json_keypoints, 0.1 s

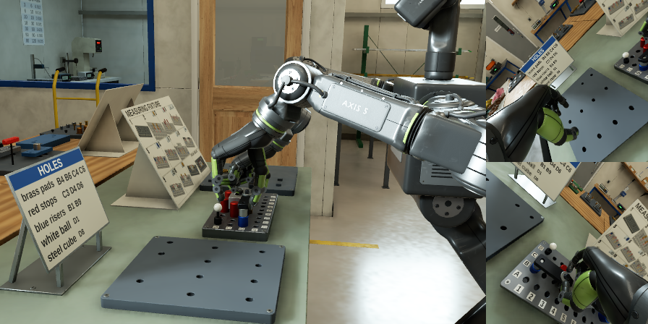R 451 62 59, 1 0 -100, 100 7 1, 10, tips 17 29 107, 18 63 108, 6 45 62, -10 43 56, -22 42 51. L 423 385 156, 0 0 -100, -99 17 0, 28, tips 15 -17 124, 15 -77 125, 6 -43 75, -10 -40 66, -22 -39 60. Base. Camera 296 1172 399, 14 -96 -22, -99 -15 2
{"right": {"points": [449.8, 61.9, 178.8, 435.9, 61.0, 58.7, 465.4, 63.2, 58.9], "thumb": [16.7, 29.5, 106.9], "index": [18.2, 63.0, 108.0], "middle": [6.4, 45.2, 62.3], "ring": [-10.4, 43.4, 56.2], "little": [-22.0, 42.0, 51.2]}, "left": {"points": [422.7, 385.2, 276.0, 399.0, 389.6, 156.0, 446.5, 381.3, 156.0], "thumb": [15.1, -17.0, 124.4], "index": [15.4, -76.9, 125.2], "middle": [6.2, -43.4, 74.5], "ring": [-9.6, -40.3, 65.7], "little": [-21.6, -39.3, 59.5]}, "base": [0.0, 0.0, 0.000]}

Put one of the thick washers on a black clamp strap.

{"right": {"points": [449.5, 62.0, 176.5, 440.4, 61.4, 56.4, 460.4, 62.9, 56.6], "thumb": [16.9, 34.0, 104.7], "index": [18.9, 57.1, 105.2], "middle": [6.4, 45.2, 62.2], "ring": [-10.5, 43.6, 55.8], "little": [-21.5, 41.5, 52.1]}, "left": {"points": [422.7, 385.3, 275.9, 399.0, 389.8, 155.9, 446.4, 381.5, 155.9], "thumb": [15.1, -16.6, 124.3], "index": [15.5, -77.8, 124.8], "middle": [6.2, -43.4, 74.6], "ring": [-9.7, -40.2, 65.7], "little": [-21.4, -39.4, 59.5]}}
